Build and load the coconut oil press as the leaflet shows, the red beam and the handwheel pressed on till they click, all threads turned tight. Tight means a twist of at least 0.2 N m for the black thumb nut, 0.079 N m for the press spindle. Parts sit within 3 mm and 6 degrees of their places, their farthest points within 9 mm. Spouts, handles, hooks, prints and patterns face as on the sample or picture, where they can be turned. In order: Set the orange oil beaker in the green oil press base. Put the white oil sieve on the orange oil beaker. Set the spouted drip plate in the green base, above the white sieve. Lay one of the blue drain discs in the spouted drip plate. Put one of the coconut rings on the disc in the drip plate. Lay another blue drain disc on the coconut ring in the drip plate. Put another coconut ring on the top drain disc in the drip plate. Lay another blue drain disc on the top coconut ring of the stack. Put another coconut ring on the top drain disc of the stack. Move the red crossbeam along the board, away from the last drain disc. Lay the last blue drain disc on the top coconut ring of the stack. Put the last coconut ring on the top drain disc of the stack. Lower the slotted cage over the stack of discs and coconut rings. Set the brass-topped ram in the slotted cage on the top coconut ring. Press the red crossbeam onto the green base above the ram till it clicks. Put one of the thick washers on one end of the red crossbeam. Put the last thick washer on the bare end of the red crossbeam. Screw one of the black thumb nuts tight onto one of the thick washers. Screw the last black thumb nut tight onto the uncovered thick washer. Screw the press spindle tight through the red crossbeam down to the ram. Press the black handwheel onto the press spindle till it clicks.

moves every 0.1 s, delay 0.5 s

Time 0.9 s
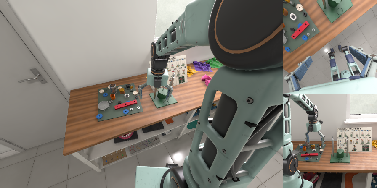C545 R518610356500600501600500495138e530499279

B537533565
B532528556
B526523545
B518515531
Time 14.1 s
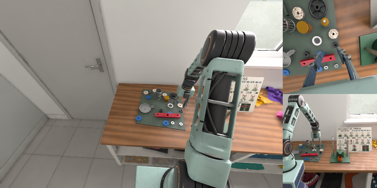C545 R569658385501600499600499493058e551529324

hold
hold
hold
hold
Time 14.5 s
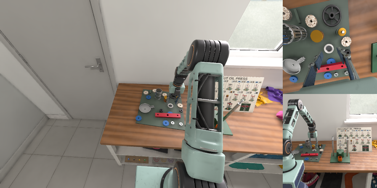C545 R562662394501600499600499494058e548535329

hold
hold
R500506500
R500512500500500499500
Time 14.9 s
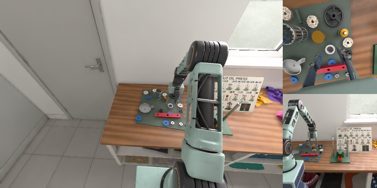C545 R561662394500600500600500494058e548535329

R500517500
R500518500
R501516499
R501511499
R500505500
hold
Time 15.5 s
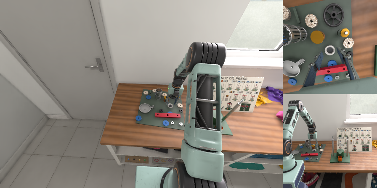C545 R561667394501600500600499494058e548537331

hold
R500500500500500500484
hold
hold
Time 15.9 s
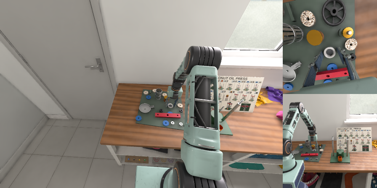C545 R562672394501600500600499494058e548540333

hold
hold
hold
R500493500
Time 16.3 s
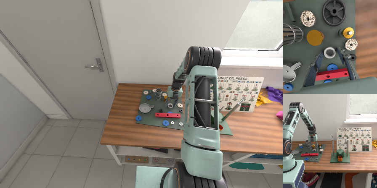C545 R561672394501600500600499494048e548540333

R500486499
R501478498
R504474495
R512473486
R521476476
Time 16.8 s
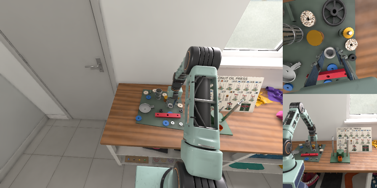C545 R561671394501600500600499494044e548539332

R530480466
R536485459
R539489455499501500500
R540491455
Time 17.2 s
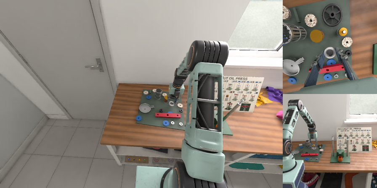C545 R564660391501600500600499494044e549532327

R541494456
R542496456
R543498457
R543500459500501500500
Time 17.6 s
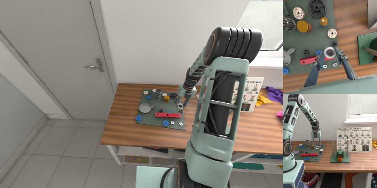C545 R579653375501600501600499494044e556522315

R544502460
R546503461
R548504465
R545506472
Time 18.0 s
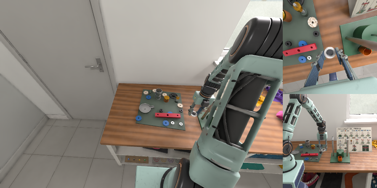C545 R597651355501600500600499493044e564516305

R540507483
R533507495
R524508507
R517508515
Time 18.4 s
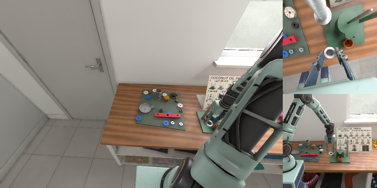C545 R617653339500600501600500493044e575517297

R509505517
R504503513
R501501507
hold
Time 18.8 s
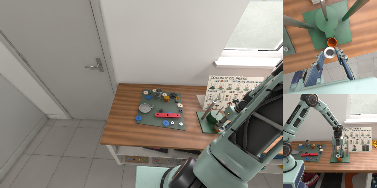C545 R632656335500600500600500493044e583522297

hold
hold
hold
R500500500500501500500
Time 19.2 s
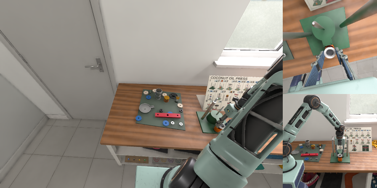C545 R634657341501600500600499493044e585526300

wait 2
R500503500
R500506500
R500507500
R500507500
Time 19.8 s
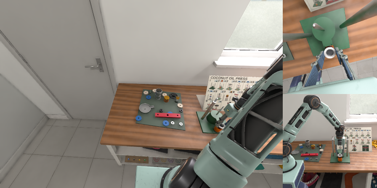C545 R634657341501600500600499492044e585526301

R500507500
R500506500
R500504500
hold
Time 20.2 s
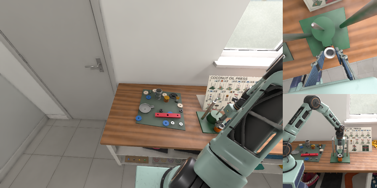C545 R634659341501600500600499492044e586527301

hold
R500500500500500500511
hold
hold
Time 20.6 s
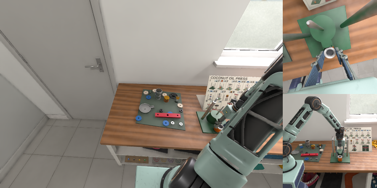C545 R634662341501600500600499492044e587528302

hold
R500497500
R500492500
R498488497
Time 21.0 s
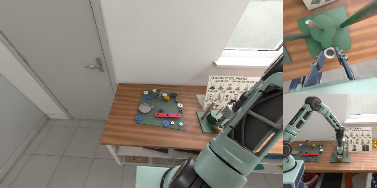C545 R634662341501600500600499492050e587528302

R494487492
R485488491
R472489496
R459491504499501500500
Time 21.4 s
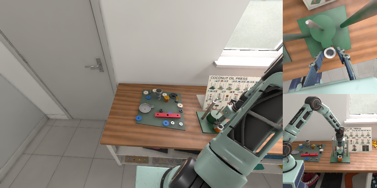C545 R634661341501600500600499492055e586527301

R450493510499502500500
R444496515500503500500
R443498517500503501500
R443499520499504501540
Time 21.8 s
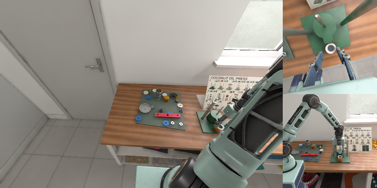C545 R629656338501600500600499492055e580521298

R444500521499504501540
R443502523500503501540
R445502523501503500540
R445502523500503500537
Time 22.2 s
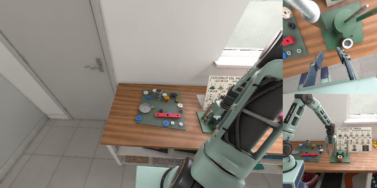C545 R607653343502600500599498488055e568515301

R445503523500503501500
R445504524500503501500
R445504525500504501500
R446505525500504501500
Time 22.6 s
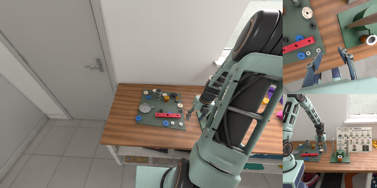C545 R583653352501600500599499483080e555514306

R446505525501503501500
R447506525501503500500
R446506526500503500500
R447507526500503501500
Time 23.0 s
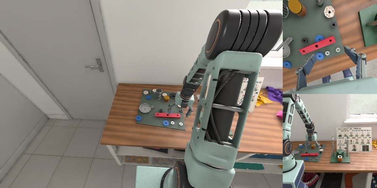C545 R559655363501600499598499478110e543516312

R448508525501503501500
R454508523
R461509519
R472508514
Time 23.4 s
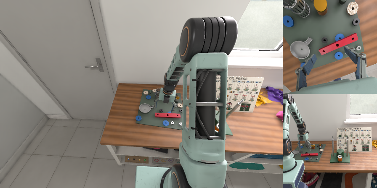C545 R535657374501600500596499473110e530521318

R484507508500501501500
R492505504
hold
hold
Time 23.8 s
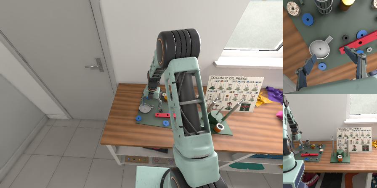C545 R514660384501600500595499470110e519528324

hold
hold
hold
hold
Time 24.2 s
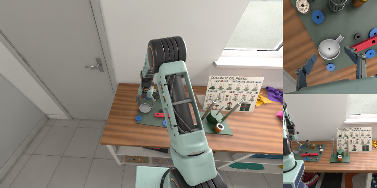C545 R507663387500600499595499469110e517532325

hold
R500506500
R500513501501500499500
R500518501
R500520500
R501517500
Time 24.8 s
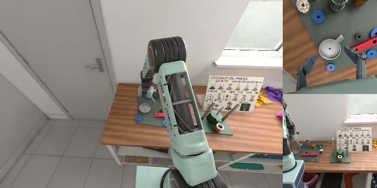C545 R507663387500600500595500469110e517531325

R500512500
R500505500
R500502500
hold
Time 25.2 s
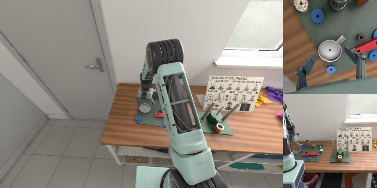C545 R507669387501600501595499469110e516535328

R500500500500499500477
hold
hold
hold
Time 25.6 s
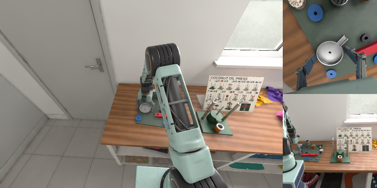C545 R507673388501600501595499469110e515537329

hold
hold
hold
hold
R500493500
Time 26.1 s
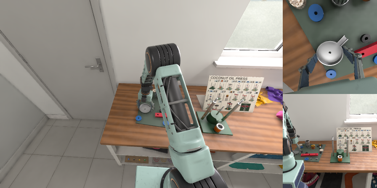C545 R507673387501600501595499470098e516537329

R501484500
R504475500500501500500
R509469498500502500500
R522464495500505500500
R535461492500509500500
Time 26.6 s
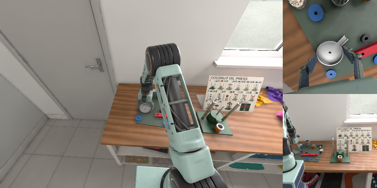C545 R507673387501600501595499470097e516537329

R545460489500516501500
R549461489500521500500
R552462489499524500500
R551464489499525500500
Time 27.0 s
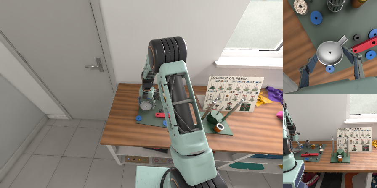C545 R512660386501600501594499466097e519528323

R553466489500526499500
R553466488500526499500
R555467487500526500500
R555468488500525500500
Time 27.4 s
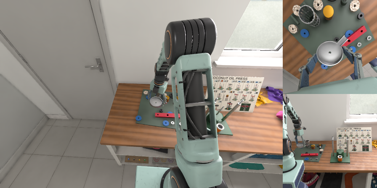C545 R533644382500600501580501440097e528517314

R556470488499525500500
R556470489499526499500
R556472489500526499500
R556473488500525499500
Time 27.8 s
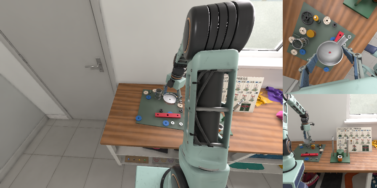C545 R556629376500600501551501414097e534511305

R559475488500525500500
R559478488500525500500
R561481488500526499500
R561483489500526499500
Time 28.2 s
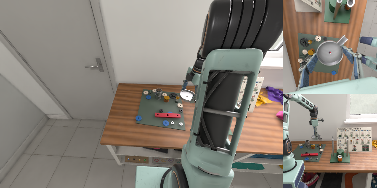C545 R581616371500600500515500401097e540509302

R560490489500524499500
R555498490500521499500
R546508493501517499500
R535517496501512499500
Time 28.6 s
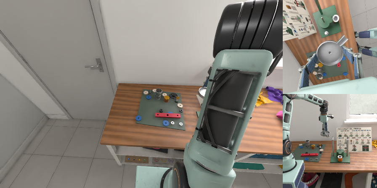C545 R606607366500600500476500403097e548511304

R521527499500508499500
R511533501500505500500e507516514
R504535502500503500500e504514513
R500532502
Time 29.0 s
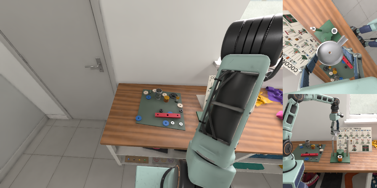C545 R630606362500600500446500416097e560519310

R499524500
R499515500
R499507500
hold
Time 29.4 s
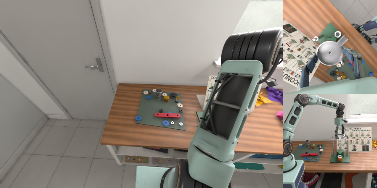C545 R636620362500600500439500421097e565526316

hold
hold
hold
hold
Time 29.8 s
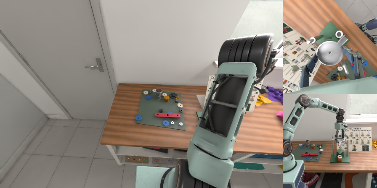C545 R636628362501600500439501421097e566528318

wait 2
R500499498
R500500498499499500500
R500503498
R500506500
R500508500
R500509500
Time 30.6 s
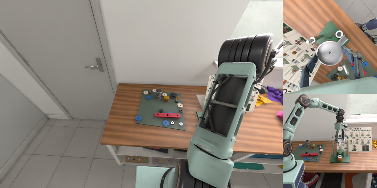C545 R636628362501600500439501421097e565528317

R500514499
R500520499
R500524500
R500526500
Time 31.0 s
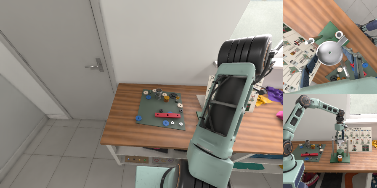C545 R636630362501600500440500420097e566529318

R500527500
R500526500
R500524499
R499521499
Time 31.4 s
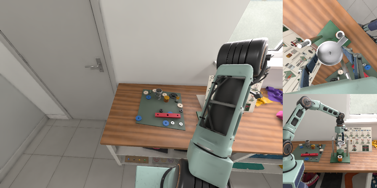C545 R636639362501600500439500420097e567532320

R499515499
R500509500
R500503500500500500500
R500500500
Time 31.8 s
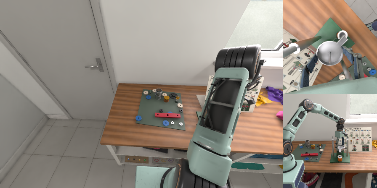C545 R636651362500600500440500420097e570537323

hold
hold
R500500500500500500510
R500500500500500500509
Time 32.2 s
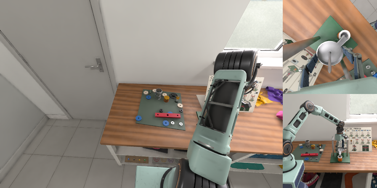C545 R636655362500600500440500420097e571539324

hold
hold
R499497500
R499490500
R494481501500499500500
